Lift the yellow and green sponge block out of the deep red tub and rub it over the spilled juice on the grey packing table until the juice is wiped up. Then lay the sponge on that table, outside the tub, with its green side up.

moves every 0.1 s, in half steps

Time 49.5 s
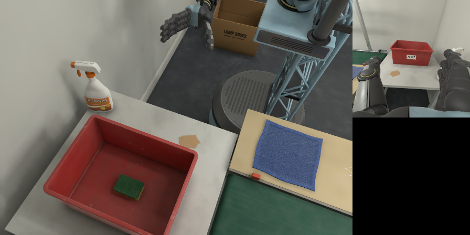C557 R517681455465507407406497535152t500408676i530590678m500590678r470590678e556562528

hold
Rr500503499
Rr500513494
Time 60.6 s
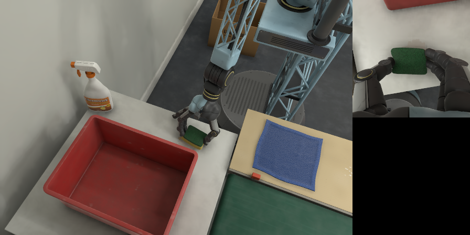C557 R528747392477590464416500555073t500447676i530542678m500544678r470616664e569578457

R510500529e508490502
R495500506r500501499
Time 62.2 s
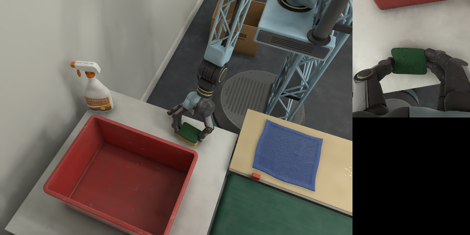C557 R523747397477590464416500555073t500447676i530542678m500544678r470617663e565578460

R512502528
R496502508
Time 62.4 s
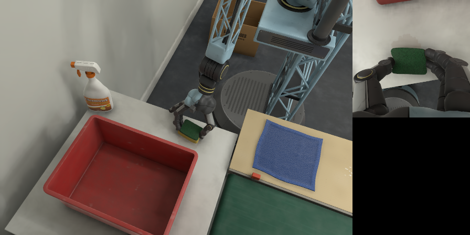C557 R524747399477590464416500555073t500447676i530542678m500544678r470617663e565577461

R482500484
R470500463
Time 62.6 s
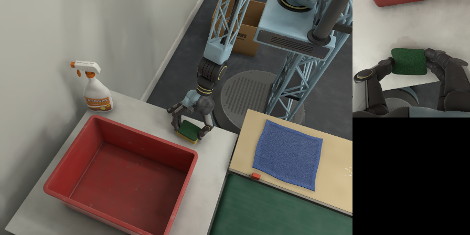C557 R522747397477590464416500555073t500447676i530542678m500544678r470617663e564578462

R464500447
R462500441
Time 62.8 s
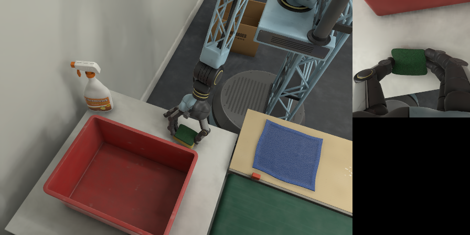C557 R518747392477591464416500555073t500447676i530542678m500544678r470617663e563580460

R466500446
R472500459
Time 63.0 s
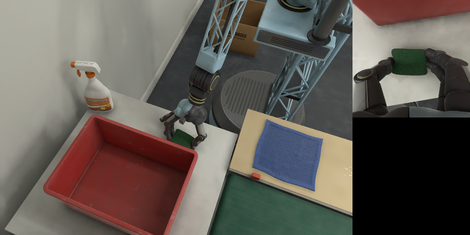C557 R515747386477591464416500554073t500447676i530542678m500544678r470617663e562583458

R482502474
hold
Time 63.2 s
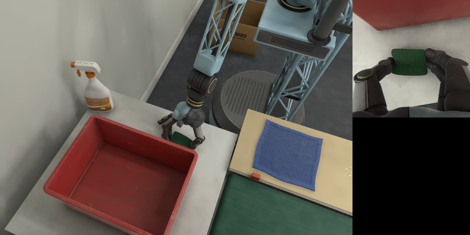C557 R513747384477591464416500554073t500447676i530542678m500544678r470617663e562584457

R498500497
hold
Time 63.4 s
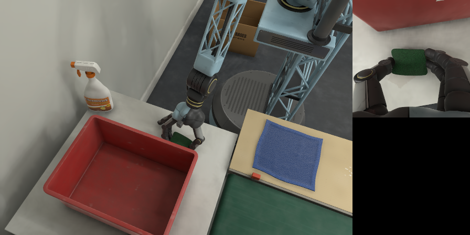C557 R513747384477591464416500555073t500447676i530542678m500544678r470617663e562584457

hold
R485482513
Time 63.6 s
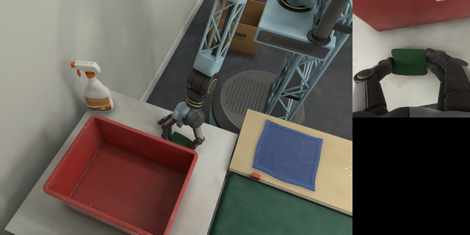C557 R513747384477591464416500554073t500447676i530542678m500544678r470617663e562584457

R469464529
R449462547
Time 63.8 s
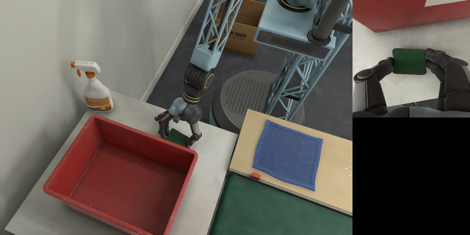C557 R509742387477590464416500555073t500447676i530541678m500544678r470617663e561582461

R442476557
R434496559m500496500
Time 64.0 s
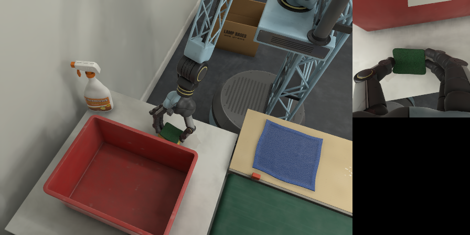C557 R502741393477591464416500555073t500447676i530541678m500544678r470617663e557581467

R437510557r500501499
R454526543t500503500
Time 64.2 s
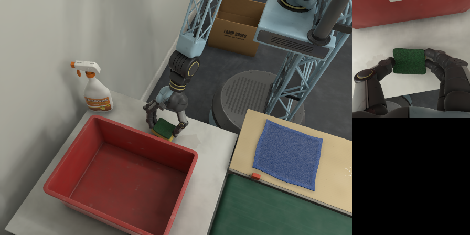C557 R496742399477591464416500555073t500447676i530541678m500544678r470618663e551582473

R475532527i500499500r500502499
R489524512r500502499
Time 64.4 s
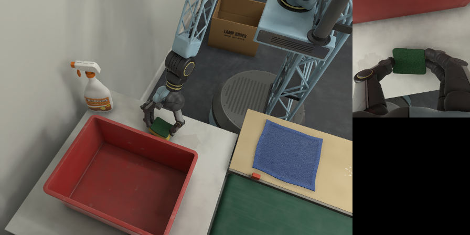C557 R494746401477591464416500554073t500447676i530541678m500544678r470620661e548585476

Rr500501499
Rr500502498
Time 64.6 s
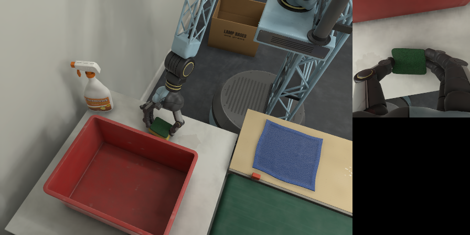C557 R494746401477590464416500554074t500447676i530541678m500544678r470619662e547586476

Rt500504500i500498500r500501499
hold
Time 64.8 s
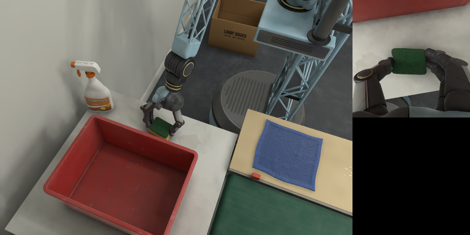C557 R494746401477590464416500555074t500447676i530541678m500544678r470618663e547586476

Rt500501500i500503500m500501500
Rt500495500i500513500m500510500r500505496
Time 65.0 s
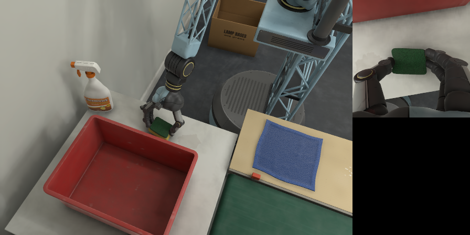C557 R494746401477590464416500555076t500446676i530543678m500546679r470618663e547586476

Rt500491500i500518500m500515500
Rt500491500i500517499m500514499r500505496
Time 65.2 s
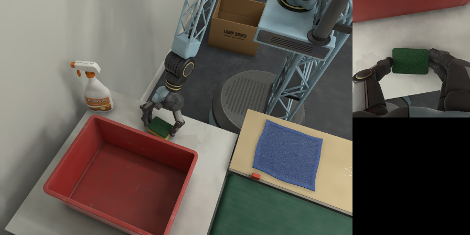C557 R494746401477591464416500555091t500441676i530555679m500555679r470621660e547586476

Rt500492500m500511499r500505496
Rt500496500i500504500m500505500
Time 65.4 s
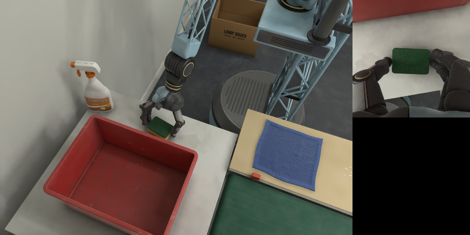C557 R494746401477591464416500555101t500437676i530561678m500561678r470624658e547586476

Rt500499500m500501500
R500496500
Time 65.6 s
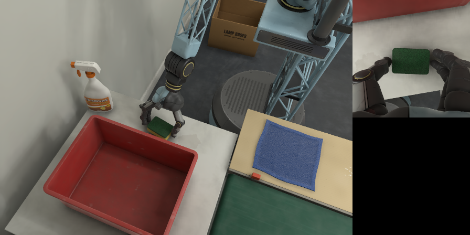C557 R494746401477591464416500555102t500437676i530561678m500562678r470623658e547586476

R500476500t500497500i500503500m500502500r500502498
R501452502t500498500i500501500m500501500
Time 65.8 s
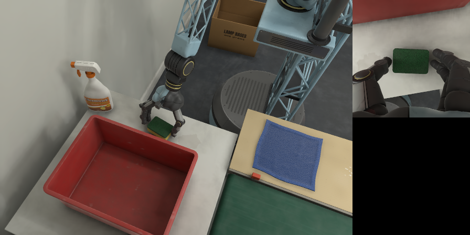C557 R494743401477590464416500555103t500436676i530562678m500563678r470623659e548585476

R505424507t500495500i500505500m500504500
R508408512t500499500i500501500m500501500
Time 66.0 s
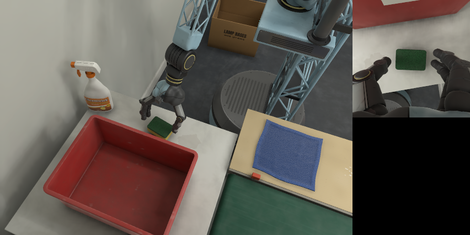C557 R494735402477590464416500555106t500434676i530564678m500564678r470623659e550580479

R511400519t500496500i500504500m500504500
R516402523t500499500i500501500m500501500
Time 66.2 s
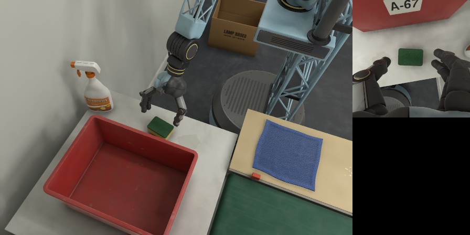C557 R496725404477590464416500555108t500433676i530565678m500565678r470623659e555573483

R516418523502500499500t500495500i500504500m500504500
R511438517t500494500i500505500m500505500e529462536
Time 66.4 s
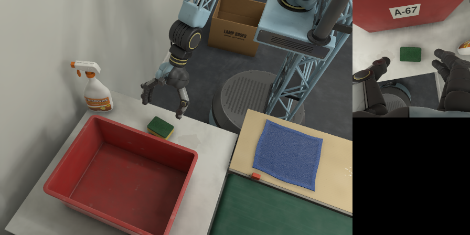C557 R497717406477591465416500555112t500432676i530567678m500567678r470623659e560566488

R507468510
R501488504
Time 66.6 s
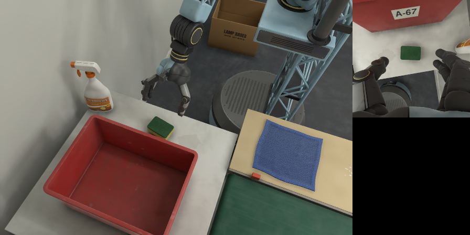C557 R498714407477591465416500555118t500428676i530570678m500570678r470623659e562564490

hold
hold
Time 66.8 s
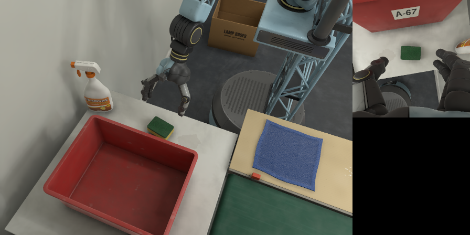C557 R498714407477591465416500555119t500427676i530570678m500570678r470623659e562564491

hold
hold
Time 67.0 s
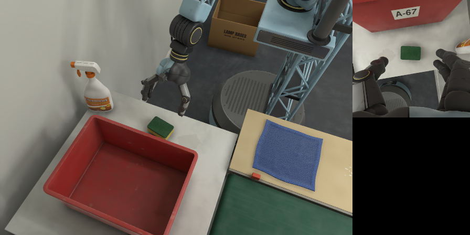C557 R498714407477591465416500555119t500427676i530570678m500570678r470623659e562564491

hold
hold
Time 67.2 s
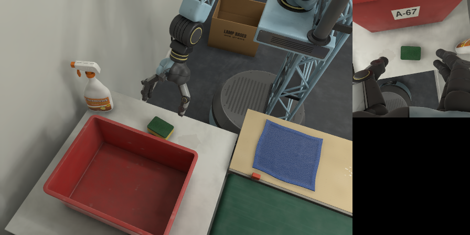C557 R498714407477591465416500555119t500427676i530570678m500570678r470623659e561564491

hold
hold
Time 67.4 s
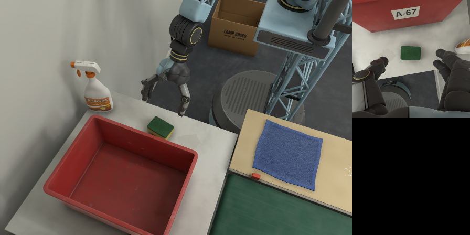C557 R498714407477591465416500555119t500427676i530570678m500570678r470623659e561564491

hold
hold
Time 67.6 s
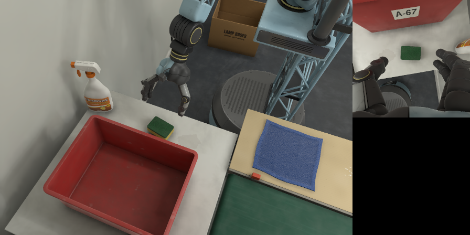C557 R498714407477591465416500555119t500427676i530570678m500570678r470623659e561564491

hold
hold
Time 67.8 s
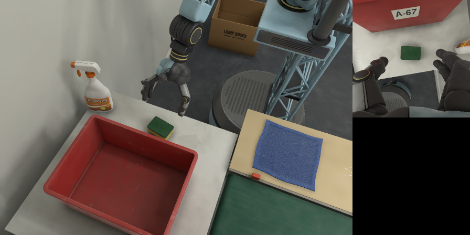C557 R498714407477591465416500555119t500427676i530570678m500570678r470623659e561564491

hold
hold
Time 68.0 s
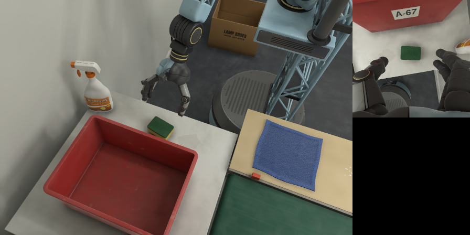C557 R498714407477591465416500555119t500427676i530570678m500570678r470623659e561564491

done
